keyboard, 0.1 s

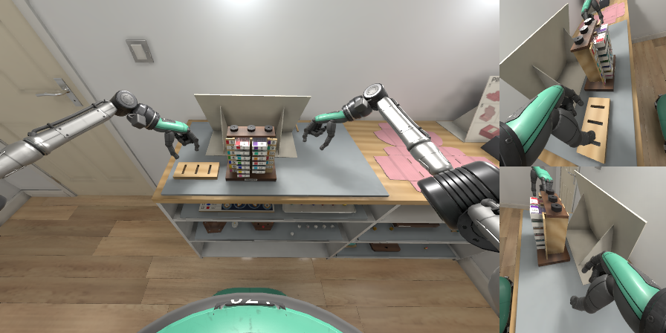R 241 401 490, -23 94 -26, -76 -1 65, 35, tips 15 12 124, 15 81 125, 7 44 74, -10 40 66, -21 39 60. L -227 405 444, 11 98 -15, -83 0 -56, 38, tips 15 -10 124, 15 -83 125, 6 -44 74, -10 -40 66, -21 -39 60. Base. Head 0 45. Camera 543, 0 74 68, 100 0 0

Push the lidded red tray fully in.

L> a1 r2 w13 k2 q2 l2
